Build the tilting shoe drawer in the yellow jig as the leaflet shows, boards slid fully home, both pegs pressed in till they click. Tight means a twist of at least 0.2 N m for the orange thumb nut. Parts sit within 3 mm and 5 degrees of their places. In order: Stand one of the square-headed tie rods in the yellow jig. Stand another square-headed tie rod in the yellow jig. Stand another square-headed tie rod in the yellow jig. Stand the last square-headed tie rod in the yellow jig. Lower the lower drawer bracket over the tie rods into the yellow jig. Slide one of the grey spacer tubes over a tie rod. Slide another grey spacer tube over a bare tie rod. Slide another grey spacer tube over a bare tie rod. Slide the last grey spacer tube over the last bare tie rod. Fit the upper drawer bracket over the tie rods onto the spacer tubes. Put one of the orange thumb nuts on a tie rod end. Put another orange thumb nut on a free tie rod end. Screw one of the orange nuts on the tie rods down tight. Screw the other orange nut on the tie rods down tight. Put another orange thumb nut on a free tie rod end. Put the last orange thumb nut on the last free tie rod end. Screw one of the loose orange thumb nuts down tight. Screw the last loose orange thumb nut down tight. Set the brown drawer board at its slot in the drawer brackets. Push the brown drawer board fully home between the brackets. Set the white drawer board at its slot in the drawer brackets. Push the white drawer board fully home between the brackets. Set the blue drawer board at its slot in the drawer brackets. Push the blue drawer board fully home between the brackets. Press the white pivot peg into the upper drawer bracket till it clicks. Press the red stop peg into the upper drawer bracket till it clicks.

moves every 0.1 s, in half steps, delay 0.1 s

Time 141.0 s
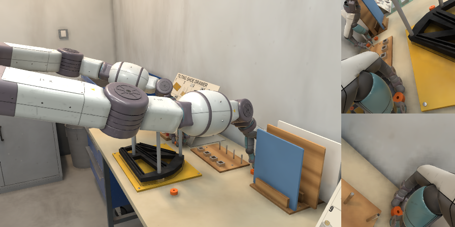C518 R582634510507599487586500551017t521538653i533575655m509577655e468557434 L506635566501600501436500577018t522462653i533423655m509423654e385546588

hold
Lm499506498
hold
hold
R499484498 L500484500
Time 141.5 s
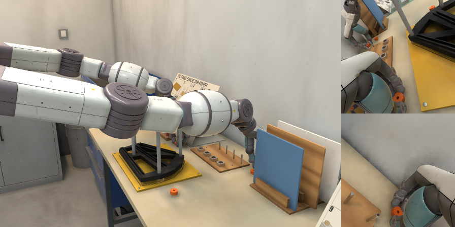C518 R582634510507599487586500551017t521538653i534575655m509577655e468557434 L506635566501600501436500577017t522462653i533424655m509424655e385546588

R497468499 L498466501500498500500
R490450501500496500500 L492448502500492500500
R475444506500490500500 L480444502500486500500
R457436509500480500500t501508498m500496498 L468442506500478500500e449446543
R439432513501470502500t501509498i499496499 L458442507499470498500e438436549
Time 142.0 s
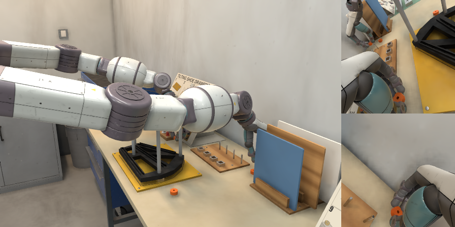C518 R580626510508599487585500553017t521538653i534575655m509577655e471556426 L505626567501600501433500574017t522462653i533424655m508425654e381540592

R427428514501464502500t501510498m500495498 L452440509500464500500
R423424516501462502500i499495499 L450440509498460501500
R420422519501460502500e511482434 L450440507498460501500
R420422519501460504500i499495498e510476445 L450442509498460501500
R420422519501460504500 L452440509500460500500
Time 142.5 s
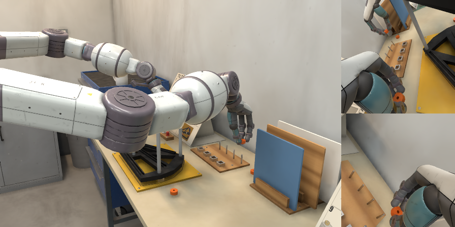C518 R563608514512599490566500575017t521539653i534575655m509577654e474554406 L493611569501600501414500550017t522462653i533424655m508425654e365523603

R420422519501460504500 L452440509500460500500e445424517
R419422517501460502500 L452442509498460501500e445430513
R420420519501460502500 L452440509498460501500e443446514
R422418518501460502500 L453438511500460500500e445454511
R417430516499458504500 L450450507501460502500
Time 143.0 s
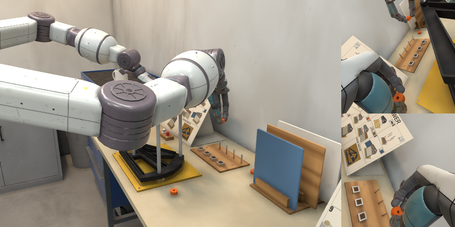C518 R543587518515599495537499593017t521538653i534574654m509577654e476547396 L481595571502600501402502518017t522462653i533424655m508425654e350506607

R418416513501458502500 L459434509500460500500
R410430507499460503500 L453446504499460503500
R410440501499462503500 L456448501499460503500t499491497
R413440498501464502500 L461446495501460502500
R423456495501468504500e503488484 L467452489501460502500e487474498
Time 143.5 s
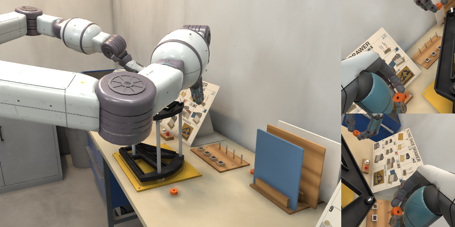C518 R524572520516599499507500600017t521538653i534574654m509577654e477543392 L470584572502600500401502487017t522462653i533424655m508425654e338500610

R437466494499474504500 L472456484501460502500e498472494
R458488494499482503500 L476462478501460502500e508474493
R474502498501488502500 L481464474501460502500e520472490
R487512500 L484472467501460502500e531470486
Rt501507498i500498499m499496498 L488474462501460502500
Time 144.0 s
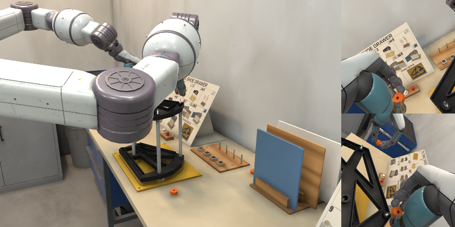C518 R508564518515599502484500599017t521538653i534574654m509577654e477541389 L462571568502600500413502451017t521462653i533424655m508424654e337494609

L494476456501460502500
L498480453501460504500
L499484450501460504500
L500486448501460502500e573466465
L503486449501462502500e573466460
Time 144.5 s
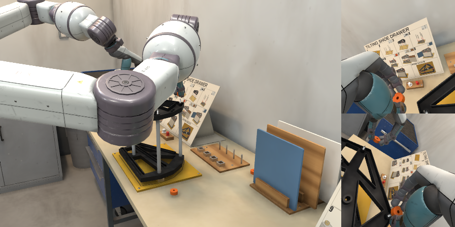C518 R507564518514599502483500599017t522538653i534575654m509577654e477542389 L460566558502600501435502424017t521462653i533424655m508424654e349487604

L501486449499464503500e568472462
L501490456499468503500e562480464
L501494464499474503500
L501506477501482502500
L500516485501490502500
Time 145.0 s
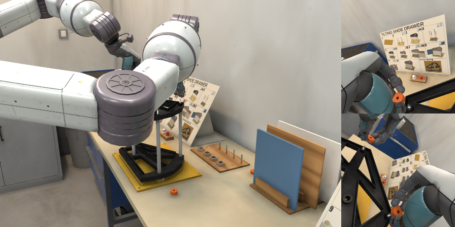C518 R507564518514599502483500599017t522538653i534575654m509577654e477542389 L461563546502600500460501409017t521462653i533424655m508424654e364481596

L500516494
L501506497501498502500
hold
R500500500
hold
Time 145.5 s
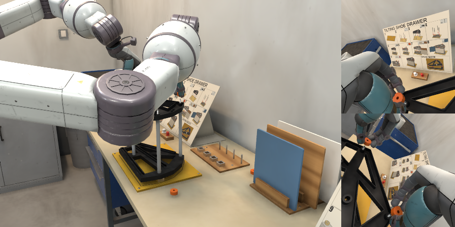C518 R507565519514599502483500599017t522538653i534575654m509577654e477542389 L461565545500600501464501407017t521462653i533424655m508424654e368482594

R500502500504500501500 L500502500
R499506498511500501500 L501504502502500499500
R499508496513500502500 L502506499
R499510496 L501506497
R501506497504500501500 L500508500502500499500
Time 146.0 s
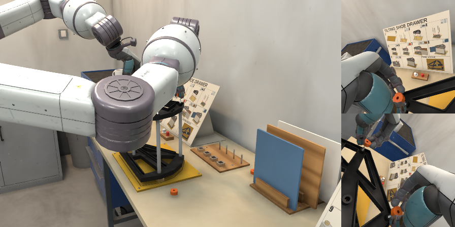C518 R507566519513599508483495598017t522538653i534575654m509577654e476545386 L461565545501600502464502407017t521462653i533424655m508424654e368482594

R500510500 L499510503
R499510503 L499512503
R498510501 L500510500
R500510500 L502510499
R501510497 L502508499
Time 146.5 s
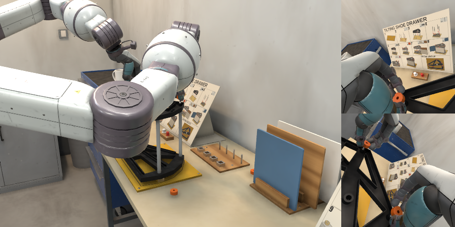C518 R507568519513599510483493598017t522538653i534575654m509577654e476547385 L461568545501600502464503407017t521462653i533424655m508424654e369483594

R500508500 L500508500
R500508500 L500508500
L498508501
R500504500 L500504500
Ri499496500
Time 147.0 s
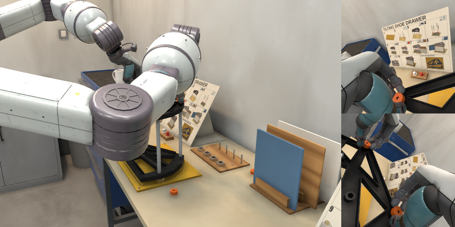C518 R507570518513599510483493598017t522539653i534575654m509577654e475548385 L461570545501600503464503407017t521462653i533424655m508424654e370484594

hold
hold
R501502502498496501500t501506499i499497499m500497499 L500500500t500488497i500505498m500507497
R501502502497488503500t500502500i500499500m500499500 Lt501477493i499510496m500511495
R503502501495482504500t500499500i500501500m500501500 Lt503469489i498514495m499515493
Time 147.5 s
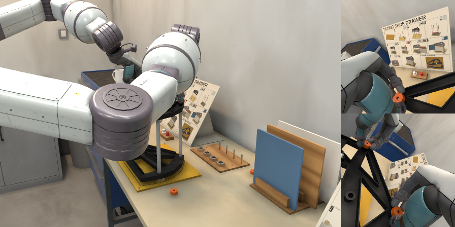C518 R507570518513599509482493598017t521539653i534575655m509577654e475548385 L461570545501600503464503407017t521462653i533425654m509425654e370484594

R504504501495476504500 L500500500t503469489i498514495m499516493
R504504501492470507500t500499500i500501500m500501500 L500500500i498515495
R505502503492466507500i500501500m500501500 Lm499517492
R505500503490464507500t500497500i500503500m500504500
R503500503490464507500t500495500i500506500m500505500
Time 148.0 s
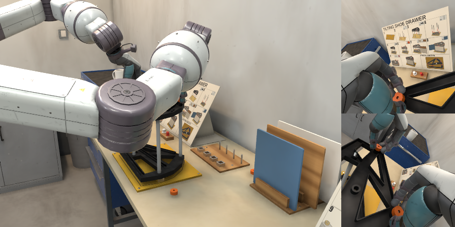C518 R507570518507600506461497592021t522537653i534577655m509578654e476547393 L461570545501600503464503407015t521460653i534426654m508425654e370484594

R503500503492468507500t500496500i500506499 Lt502472490i497512496m500515493
R503500501494474506500t500503500i500496499m501498500e502480541 Lt502474491i497511496
R502500499495482504500t500506500m500495500 Lt502475491i497510496m500514493
R500498500494490502500i500495500m500495500 L500500500500502500500t501479493i498509497m500512495
R500500500496504501500t500505500i500498500m500495500 L498500501498512501500t501483495i498507498m500510496
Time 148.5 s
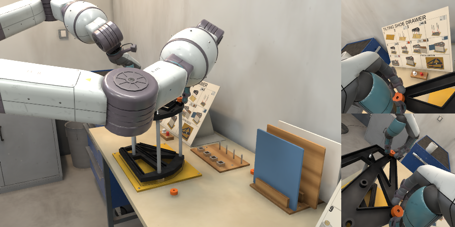C518 R508570519501600501439500580023t521536653i534578654m509580654e477543405 L461570545501600503464503407014t521460653i534426654m508425654e370484594

R500500500498524501500t501507498i499497499m500497499 L498500501496526501500t500485496i499506498m500509496e468502518
R500500500500556500500t501515496i499493498m500494497 L496500501496554501500t500487496i499506498m500508496e441504531
R498500501500582500500t502519494i498490497m499492496 L498500501496582501500t499489497i499505498m500507497
R497500499502594499500t503520493i498489497m499491496 L496500501497594499500e400526550
R496500501502592499500t504523492i498488496m499490496 L497500503497594499500t499487496i498506498
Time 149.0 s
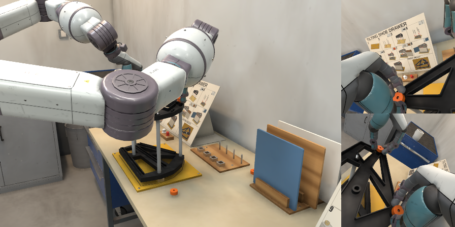C518 R508570519500600498467501595015t521541653i534575654m509576654e477544397 L461570544500600501435500424015t522461653i534425654m509425654e359486599

R496500501501590497500t504525490i498487495m500489495e495504451 L499500503499590498500t499484495i498507498m500508497e414518533
R498500501501584497500t504525491i498485495m500487495 L501500504497584499500t499483495m500509496e426512525
R499500503501580497500i497486495m500488495 L501500502497578499500t499482494i499508497
R500498500501576497500t503523492i497487496 L498500501497576499500e453518517
R501500502501572497500t503521493i497488496m499490496 L499500503497572499500
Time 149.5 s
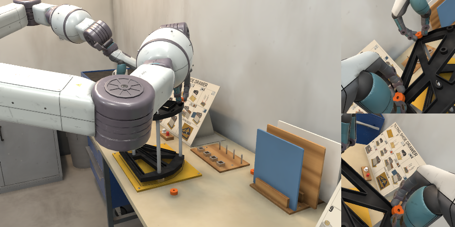C518 R507570519500600499541501591013t521542652i534575654m509576654e476544386 L460570545500600501401500489015t522460653i534425654m509425654e341490607

R501500502501568497500t503519494i498489497m499491497 L501500502497568499500t499481494i498509498m499510496
R499500503500566500500t503517495i498490497m500492497 L503500503497566499500t499480493i498509497m499511495
R498500501500566500500t503516495m500493497 L503500501498566501500e504554511
R499500503497568499500t503514496i499492497m500494497 L501500502498568501500t499481494i498509497m500510496e514576512
R501500502497570499500t502512497i499493498m500495498e505492561 L501500502498570501500t499482494e524582509
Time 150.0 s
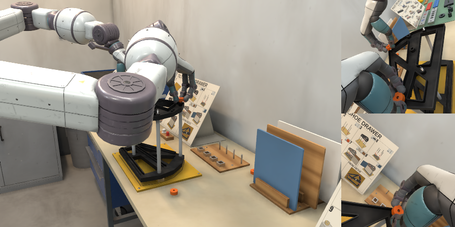C518 R507570519500600500582500558014t521541653i534575655m509576654e477543392 L460570545501600501409501541014t522460653i534425654m508425654e337497609

R499500504497572499500 L501500504498572501500
R499500503497578499500 L501500502499578503500
R499502503497588499500t502511497i498494498m500495498e494498594 L502502499499588503500e570528484
R499500503498586501500t502507498i499496499m500497499e496472589 L502500499501588502500t499488496i499506498m500507497
R501500502497566499500t500502500i500499500m500499500e501442563 L502500499501566502500t500497499i500501499m500502499
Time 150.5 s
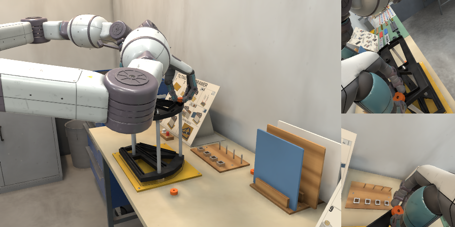C518 R507570519500600501600500490015t521540653i534575655m509576654e477543409 L460570546502600501458500591014t522460653i534425654m508425654e347511609

R500498500496538499500t500499500i501500500m500501500e505426530 L500500500501536502500t500501500i500499500m500499500
R499496498497506499500i500501500e506436500 L499496498501504502500
R497496499498476501500t501500500m500501500e507460468 L499496498501476502500t499500500i500499500m500499500
R499494498500442500500t501499500i500502500m500501500 L499494498501442502500t500501500m500499500
R499496498501418502500t500497500i500504500m500504500 L497496499500418500500t500503500i500496500m500496500
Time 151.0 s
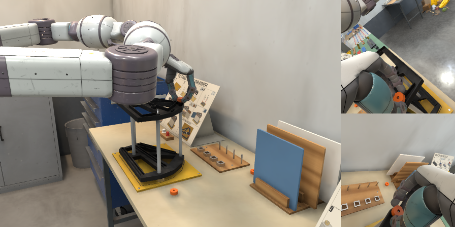C518 R507570520501600500594499467018t520538653i534576655m509578654e478530414 L460570546501600501480500598018t522462653i535423654m508424654e353512607

R499496496501412502500t500495500i500506500m500506500e504500406 L496498499500412500500t500504500m500496500e426472519
R499498496501418502500i499504500 L497496497499418498500
R501498497502424499500t500498500m500501500 L499498498499424498500t500500499m500499500
R502502499503426501500e497508432 L499502498499428498500t500499500e465468503
R504502499503430501500 L500500500499430498500i499499500m500499500
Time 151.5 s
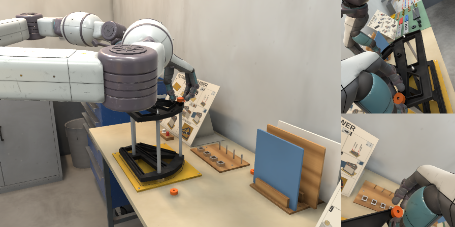C518 R507569519501600498594500533029t521533653i534582655m509583654e479529396 L460569545500600501423500564026t522466653i535419654m509419654e339506610

R501500497503430501500 L499498498499432498500t499500501
R501500497503430501500 L499500498502432499500t499501500
R501498497503428501500e496510468 L499500498502428499500
R502500499503426501500 L501500497502426499500
R502500499501424502500 L502500499502424499500
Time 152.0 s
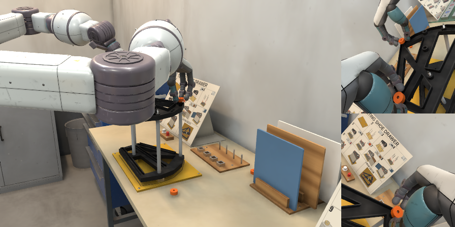C518 R507570519501600499558501581028t521533653i533582655m509582654e478531385 L460569545500600500400500509027t521466653i534418654m509418654e337500610

R504500499501420502500 L502500499502420499500
R504500501501416504500 L502500499502416499500
R504502499501414504500e502518541 L501502497503414501500e583478472
R503500501501410502500 L504502499503410501500
R503500501500406500500e498544593 L504500499503406501500e601474454
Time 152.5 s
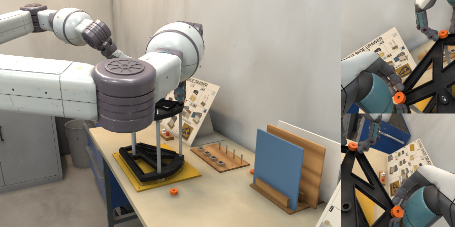C518 R507570518500600499493501600028t521533653i533582655m509582654e478535388 L460569545501600499417500444027t521466653i534418654m509418654e350497606

R501504502501418502500t501504500i500496500m500497500e494556600 L502502499503418501500t500497500i500502500m501503500
R499508503499440503500t501506500i500494500m500495500 L502504499503442503500t500496500i500504500m501505500
R501506502498466501500i500494500m500495500 L500506500503468503500m500505500
Rt500501500i500499500m500499500 L497502499503486501500t500497500i500504500m500504500
Rt501511497i499494498m500496498 Lt500496499i499501500m500502499
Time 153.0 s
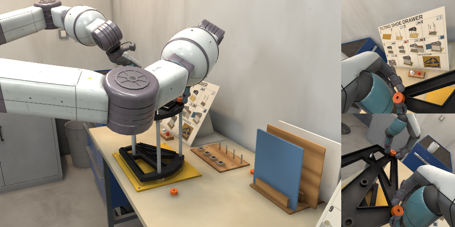C518 R508571519500600500438500579019t522538653i534577655m509578654e477543406 L461570545501600499463500407021t521463653i534422654m509422655e368493598

Rt502522493i498490496m499491496 Lt501486496i499505498m499507497
Rt503527490i498486495m499488495 Lt502478493i498509497m499510495
Rt503526490i498486495m499488495 Lt502478493i499510497m499511495
Rt503527490i498485495m499488495
R497498499500510500500t503526490 L500500500500510500500t502480494m499511496
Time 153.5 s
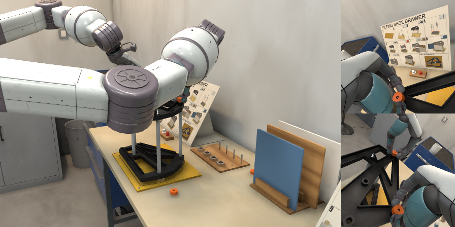C518 R508571519500600499437501578014t521542652i534576654m509576653e477542406 L461570545501600500464500407016t521460652i533424654m509424654e368494598

R497498499500524500500t503525491 L500500500500524500500
R499498498500554500500t504523492i498487496m500490496 L498500501500552500500e448504527
R500498500500580500500t504521493i498488496m500491496 L498500501500580500500t502479493i498510497m500512495
R497498499502592499500t504520493 L496500501500594500500t501477491i498512496m500513494
R494502500502592499500t504519494i497489496m500492497e498506448 L496500501497594499500t500474490i498514495m500514494e402524541
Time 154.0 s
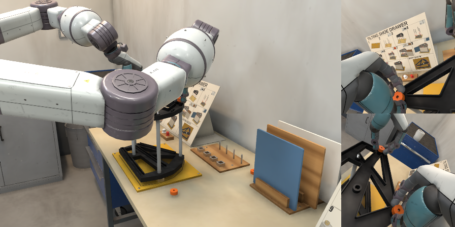C518 R508570518500600498466501594013t520542652i534575654m508576653e477543397 L461570544500600501436501423014t523459652i534424654m508425654e360494602

R496500501502590499500t504517495i498490497m500493498e497506465 L497500503497590499500t499473490e409510531
R499500503501586497500 L499500504497584499500t499474490i497514495e421502523
R500500500501582497500t504516495i498491497m500494497e502494479 L501500502497580499500t499475490i497513495m500513494
R498500501501578497500t503514496i498492497m500495498 L500500500497578499500t498478492i497511496m500511495
R500498500501574497500t503513496m500496498 L501500502497576499500t498479492
